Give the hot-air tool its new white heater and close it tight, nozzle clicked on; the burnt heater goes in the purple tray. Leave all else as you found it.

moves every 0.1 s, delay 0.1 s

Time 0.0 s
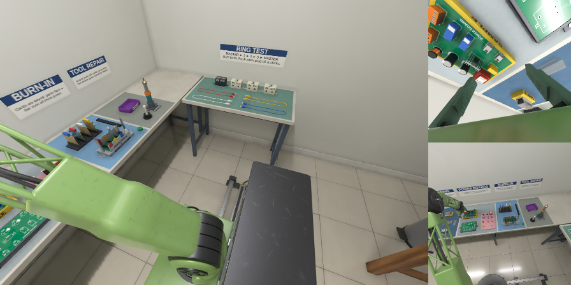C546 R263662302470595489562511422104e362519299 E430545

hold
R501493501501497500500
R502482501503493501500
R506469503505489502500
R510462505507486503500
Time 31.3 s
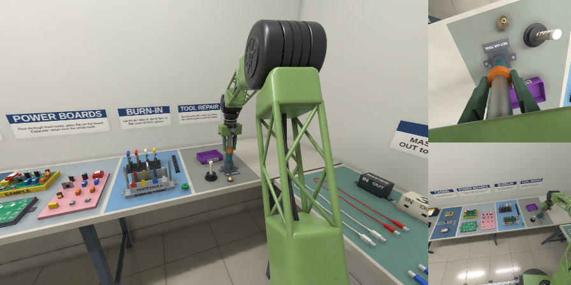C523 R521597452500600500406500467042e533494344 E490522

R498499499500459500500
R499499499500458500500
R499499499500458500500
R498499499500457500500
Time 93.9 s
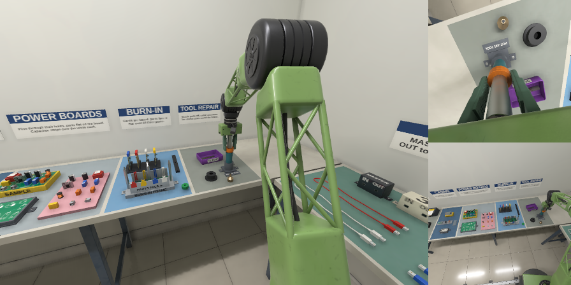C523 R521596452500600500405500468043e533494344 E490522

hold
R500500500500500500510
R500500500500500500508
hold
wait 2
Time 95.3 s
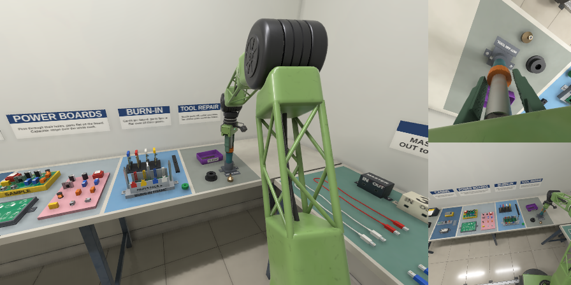C523 R520595452500600500461500408051e533494344 E490522

R500500500500458500500
R500500500500458500500
R500500500500458500500
R500500500500458500500
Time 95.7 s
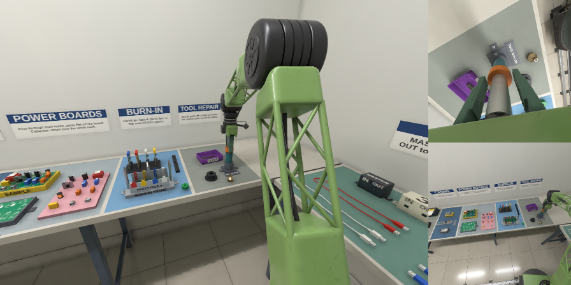C523 R520596452500600500523500403051e533494343 E490522

R500500500500459500500
R500500500500459500500
R500500500500458500500
R500500500500458500500
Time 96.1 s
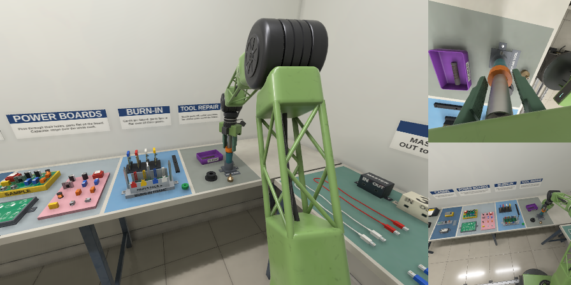C523 R520595452500600501575501433051e533494343 E490522

R500500500500458500500
R500500500500458500500
R500500500500458499500
R500500500500458499500
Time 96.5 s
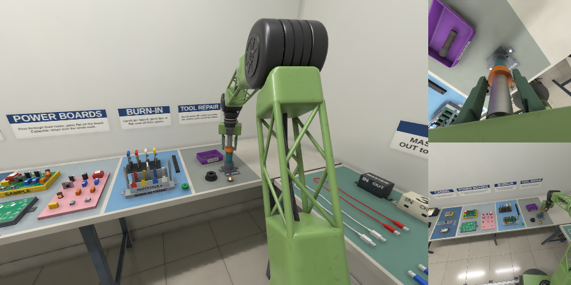C523 R520596452500600500599500490051e533494343 E490522

R500500500500459500500
R500500500500459500500
R500500500500458500500
R500500500500458500500
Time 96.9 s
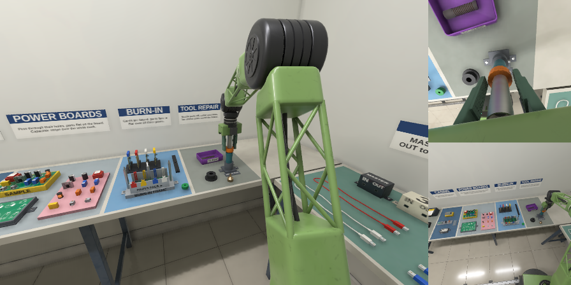C523 R520595452500600501587500549051e533494343 E490522

R500500500500458500500
R500500500500458500500
R500500500500458500500
R500500500500459500500
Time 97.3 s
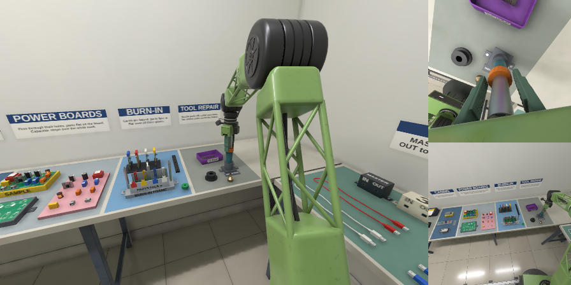C523 R520595452500600500542500591051e533494343 E490522

R500500500500459499500
R500500500500458499500
R500500500500458500500
R500500500500458500500
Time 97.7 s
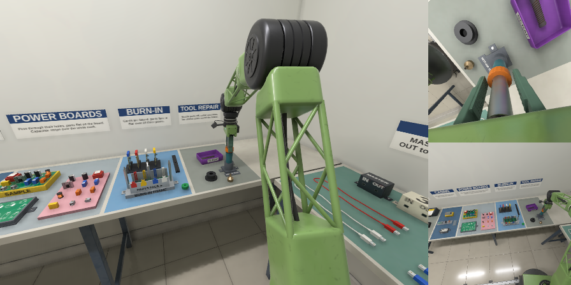C523 R520595452500600500482500598051e533494344 E490522

R500500500500458500500
R500500500500458500500
R500500500500459500500
R500500500500459500500
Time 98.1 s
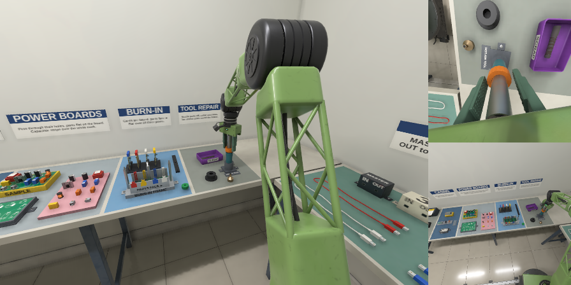C523 R520595452500600500428500570051e533494344 E490522

R500500500500458500500
R500500500500458500500
R500500500500469500500
R500500500500486500500
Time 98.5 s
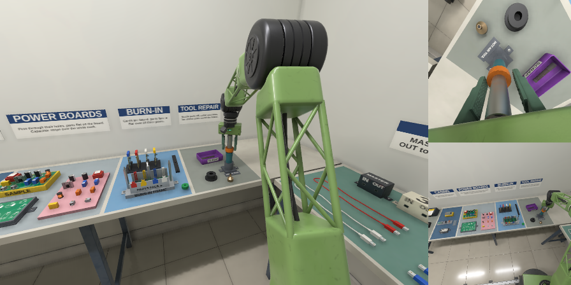C523 R520595452500600500401500517051e533494344 E490522

hold
R500500500500500500460
R500500500500500500460
R500500500500500500460
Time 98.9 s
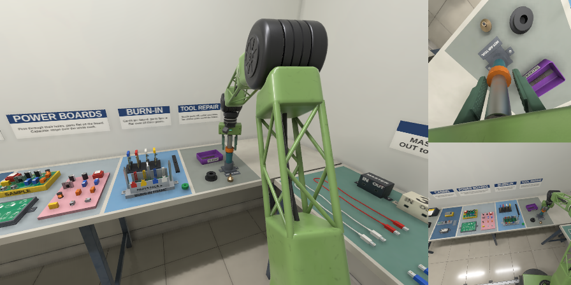C523 R520595452500600500401500510048e533494344 E490522

R500500500500500500460
R499500500500500500490
R499499500500500500490
R499499500500500500490
